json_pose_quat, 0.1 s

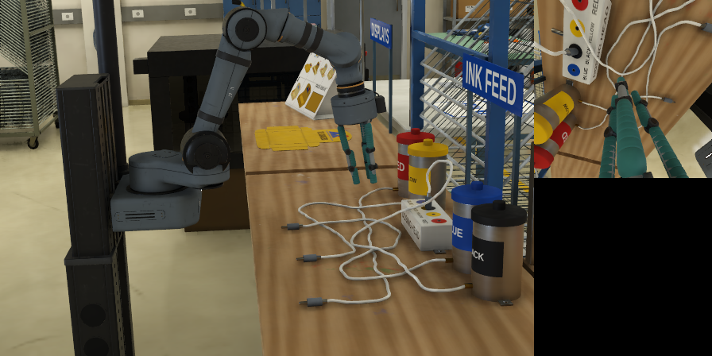R 556 -63 138, 16 -1 -99, -47 -88 -7, 34. Base. Camera 250 -1930 636, 4 97 -25, 100 -5 -3
{"arm": {"position": [0.556, -0.063, 0.138], "rotation": [0.016, -0.966, 0.247, -0.080], "gripper": 0.034}, "base": [0.000, 0.000, 0.000]}

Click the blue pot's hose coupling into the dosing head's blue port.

{"arm": {"position": [0.530, -0.056, 0.130], "rotation": [-0.007, -0.969, 0.247, 0.000]}}
